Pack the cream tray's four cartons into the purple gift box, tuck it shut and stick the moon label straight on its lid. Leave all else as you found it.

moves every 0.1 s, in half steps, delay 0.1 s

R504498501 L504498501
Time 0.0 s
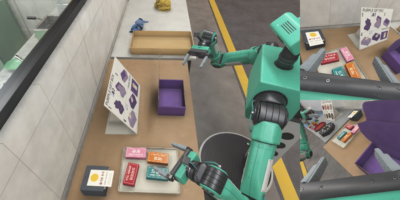C547 R559680483449540424428529563110e628731565 L513685345433544560562488578110e603737311

B499495505
B496482518
B493467532
B491458541
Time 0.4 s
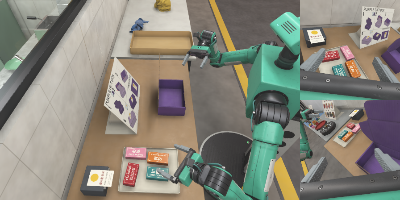C547 R559680482451541423427529562110e627731567 L516686343432544559560487579110e608737312

B491458540
B493468531
B497485515
hold
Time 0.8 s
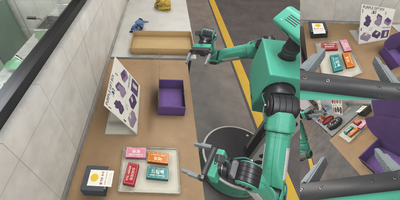C547 R565680486460540418420529553110e622731575 L538684343425544550551489585110e630737320

hold
R501498496
L507492505
hold
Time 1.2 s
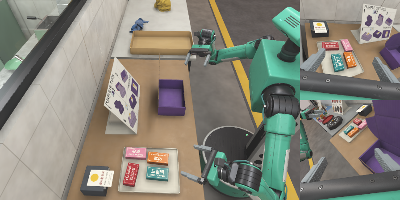C547 R564680484460540418420529553110e621731575 L537685342425544550551488585110e631737321

hold
hold
hold
hold
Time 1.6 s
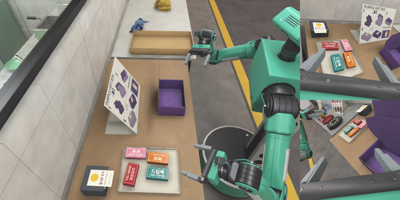C547 R564680485460540418420529553110e621731575 L537685342425544550551488585110e631737321

hold
R494496523504502501495 L492502521499498497500
R483492547508502503487 L480508544496494494500
R473488573509504503500 L465512568493492491500
R467486590513506505492 L457516582493490489500
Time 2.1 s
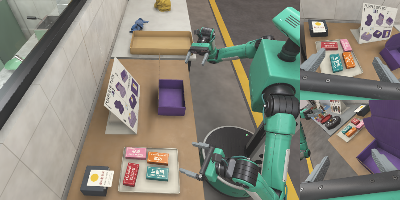C547 R562679489459542419420527555097e622729578 L535686346425546548549488586110e630736320

R462484599515506505500 L455518590493488489500
R461484601515506505491 L454518592491488488500
R461484601514506507500e512470530 L454520592491490488500
R462482599514506507492 L453524589491488488500e440424472
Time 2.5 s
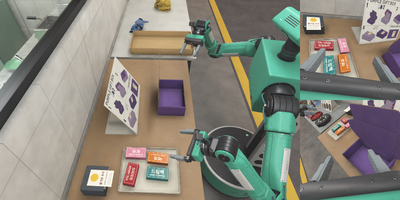C547 R554677508454548425422518560080e625722587 L525690364426555540541489591110e624727315

R462482599515506505500 L455536584490486486500e434422478
R461484601515506505491 L456550574489486483496e429430489
R462484599515506505500 L464570553489484483500
R465486591515506505497 L472588530489482483494
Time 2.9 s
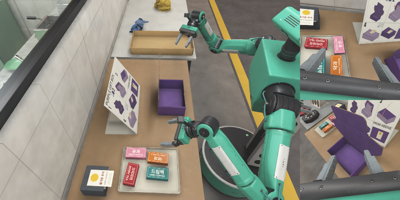C547 R545673529449553433424508564063e627715592 L515698381429565529531492595106e611711310

R472486571511506504500 L484600503489484483500
R482490549508504503500 L494604481491486484496
R493494525 L503602463490486486500
L509594457491488488500
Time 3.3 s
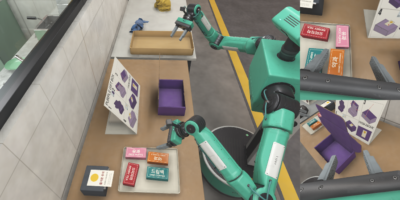C547 R539671545445557439426501567060e628709596 L511718383435575516519496598096e606713313

L509570463493492491500
L507546475496494494500
L502522488
L501506496501498498497
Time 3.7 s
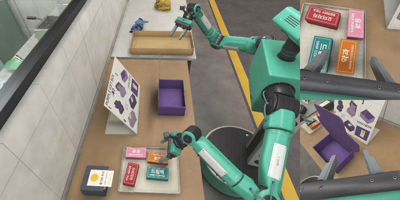C547 R539671546445557439426500567060e628709596 L512734376440579508513500599096e612714311

L503498499500500500497
hold
hold
hold
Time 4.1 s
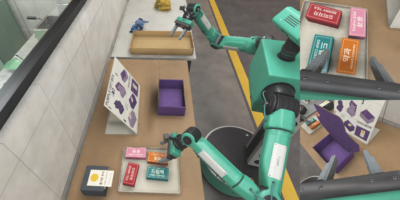C547 R539671546445557439426500567060e628709596 L512735376440580507512500599093e612715311

hold
hold
R504496501 L504496499
hold
hold
L502498501
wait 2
Re517480519
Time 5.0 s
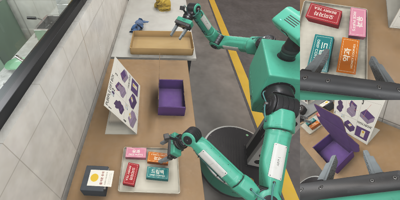C547 R539671546445557439426500567060e628709596 L512735376440580507512500599093e612714311

Re535458538
Re546440549
Re544438544
R504498501e540440536
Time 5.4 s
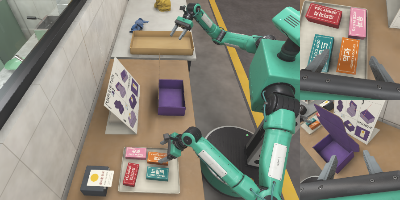C547 R539671546445558439426500567060e634701602 L512735376440580507512500599093e612714311

Re536440530
Re535436527
Re530442522
Re529442519
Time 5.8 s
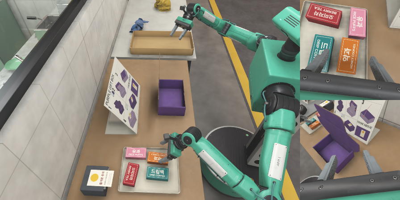C547 R539671545445558439426500567060e642688609 L512735376440580507512500599093e612714311

Re526444516
R503498503e522452510
Re511472506
hold
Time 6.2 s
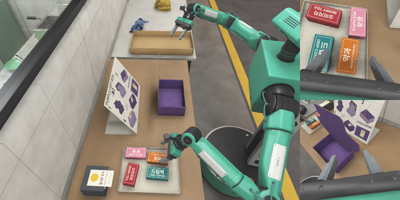C547 R539671546445558439426501567060e648677612 L512735376440580507512500599093e612715311

hold
L500494500500500500500
hold
Le496494499
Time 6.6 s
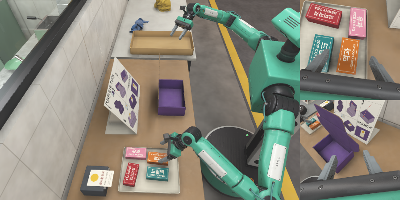C547 R539671546445557439426501567060e648675613 L512735376440580507512500599093e612715311

Le495464485
Le490432475
L501496498e491424473
Le491426478
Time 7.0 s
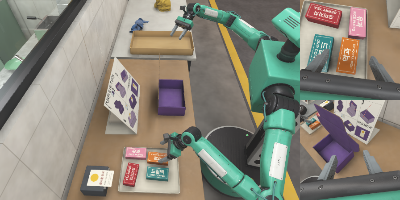C547 R539671546445557439426501567060e648675613 L512735376440580507512500599093e611708308

Le491434484
Le491444488
Le492456493
L503498499e493462495
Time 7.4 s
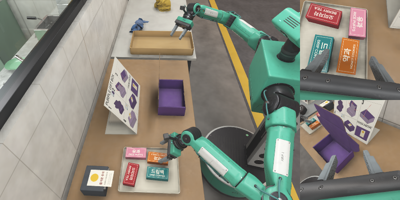C547 R539671546445557439426501567060e648675613 L512735376440580507512500599093e609693304

Le492466497
Le494474498
L503496499e494478500
L503498499500500500500e493484502
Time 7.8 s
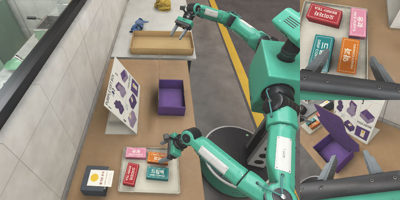C547 R539671546445558439426501567060e648676613 L512735376440580507512500599093e608686303

Le493486502
L502498501e494482500
Le494482500
hold
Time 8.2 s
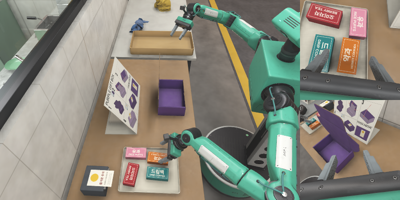C547 R539671546445557439426501567060e648675613 L512735376440580507512500599093e608681303

Le496494501
Le494488500
hold
Le494490500
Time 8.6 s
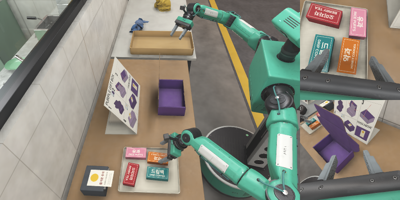C547 R539671546445557439426501567060e648676613 L512735376440580507512500599093e607679303

hold
hold
hold
L493514502500500500491
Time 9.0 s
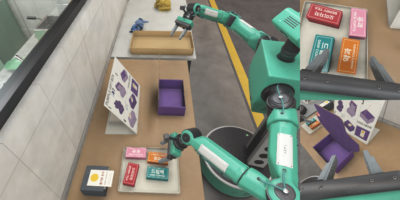C547 R539671546445557439426501567060e648675613 L512735376440580507512500599093e607677303

L483532505500500500479
L476546508
L474552508
L479548505
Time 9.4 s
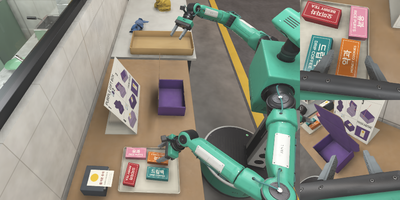C547 R539671546445557439426501567060e648675613 L509741377441580507512500599072e604679305

L486542503
L489534500
L493528502
L496514501
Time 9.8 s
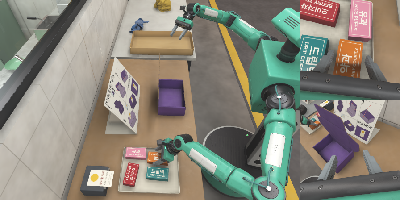C547 R539671546445557439426501567060e648675613 L505750377441580508513500599072e599683307

L500502500
hold
L502498501499502502478
hold
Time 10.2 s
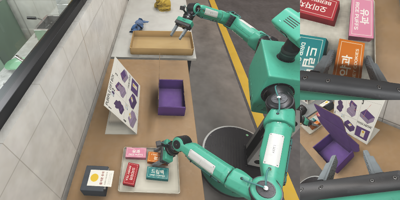C547 R539671546445557439426501567060e648675613 L504752377441580508512500599072e599684307

L503498499500500500500
hold
L503494499
L502476501e498488499
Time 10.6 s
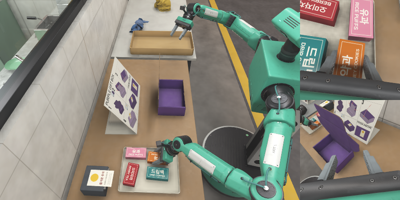C547 R539671546445557439426501567060e648675613 L504752377440580508513500599057e599684307

L502450505500500500490
L508424518
L519414537
L528426563500498500500
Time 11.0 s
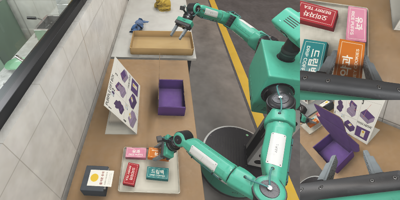C547 R539671546445558439426501567060e649675613 L505741380440580508513500599057e599681307

L534450587
L539470597500498500500
L542478600500498500500e436512543
L542484600
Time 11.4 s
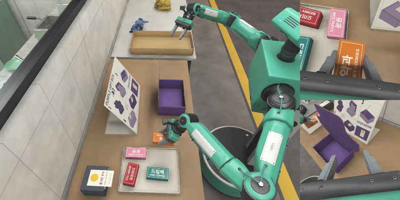C547 R539671546445558439426501567060e649675613 L512732397440580507511500599057e592682311

L542484600500498500500
L540486602
L536486605500498500500
L530488605500498500500
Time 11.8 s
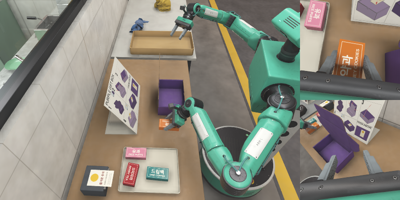C547 R539671546445557439426501567060e648676613 L521729418440580506510500600057e578686322

L527490608500498500500e421518599
L521494607500498500500e426512603
L517494606500498500500e433512608
L512496607e442514613
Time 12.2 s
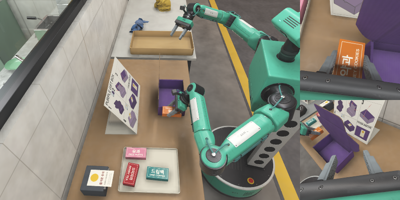C547 R539671546445557439426501567060e648675613 L525728437440580505508500600057e562690342

L508498607500498500500e449514616
L505500608e458512617
L503500608502498501500e465506613
L503500608502498501500e474506614
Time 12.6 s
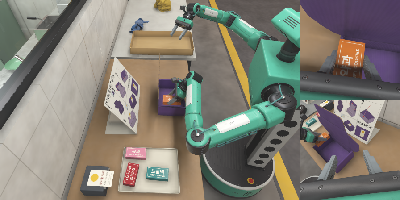C547 R539671546445557439426501567060e649675613 L527727460440580504507501600057e552692365

L502498605
L502498605500498500500e484488609
L502498599e488470604
L503498580e494476581
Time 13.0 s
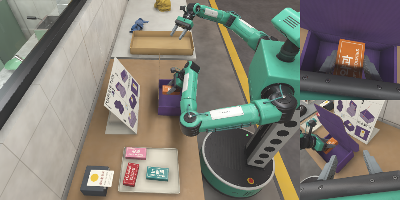C547 R539671546445557439426501567060e649675613 L527728485440580502505501600057e547692389

L502498552502500501500e500492553
L502498524e501502526
Le500500511
hold
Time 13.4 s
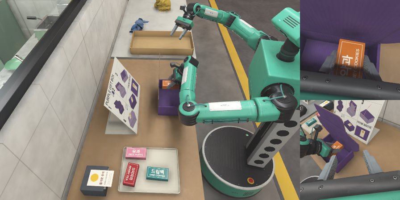C547 R539671546445557439426501567060e649675613 L528728495440580503504500600057e546689402

hold
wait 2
L501498496
L500498494
hold
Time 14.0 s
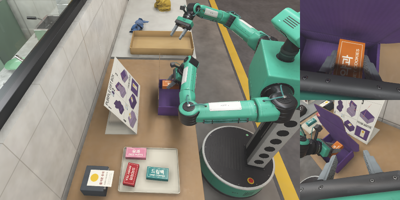C547 R539671546445557439426501567060e649676613 L527728495440580503505500600057e546689402

hold
hold
L498518499
L496544499
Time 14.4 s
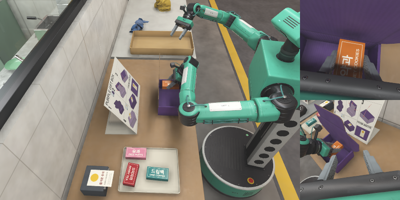C547 R539671546445557439426501567060e649676613 L527728495440580503505500600057e546689401

L492570497
L490584498
L488580498
L490566498500502500500
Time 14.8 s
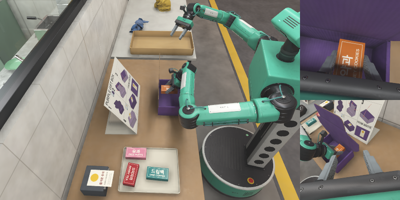C547 R539671546445557439426501567060e648676613 L525741495440580502504500600057e548695401

L492548497
L497532497500500500510
L501516498
hold
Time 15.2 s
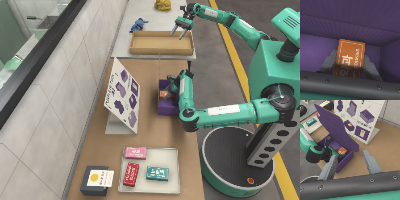C547 R539671546445557439426501567060e649676613 L524752495440580503505500600058e549701401

hold
L501494496
L507472498
L513446498
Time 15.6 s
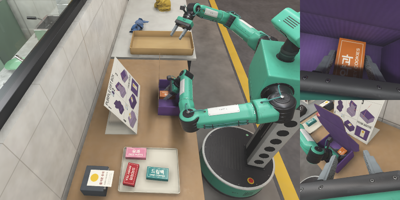C547 R539671546445557439426501567060e649676613 L524753495440580503505500600067e549701401

L522418497
L525404490e489452496
L521406465
L516424433500500500500
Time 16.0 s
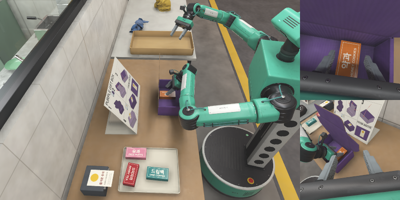C547 R539671546445557439426501567060e649675613 L527739495440580503505500600067e547695400

L507456405
L499478391500502500500
L497492386
L497492386
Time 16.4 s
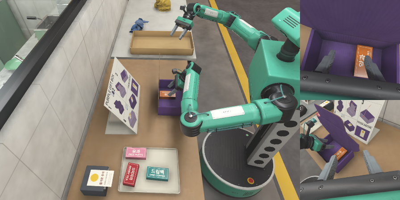C547 R539671546445557439426501567060e649675613 L529728477440580504506500600067e547689384

L497492386e528488381
L495492383500500500500e537482380
L495494383
L493496385
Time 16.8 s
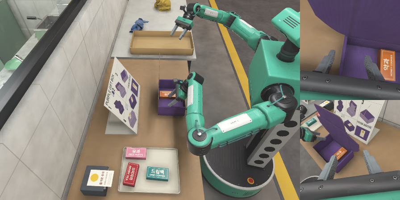C547 R539671546445557439426501567060e649676613 L528726454439579504507500600067e553687359

L490498386500502500500
L490500388500502500505
L488502387e577482398
L486504386500500500504e583480407
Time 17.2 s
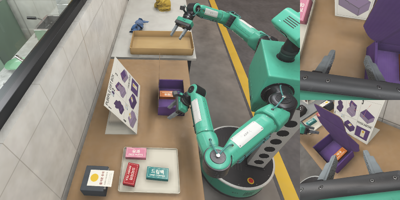C547 R539671546445557439426501567060e649676613 L525726430440580505508500600072e566685335

L483506388e587482412
L483508388500502500504e589482424
L481510389
L479510388500500500504
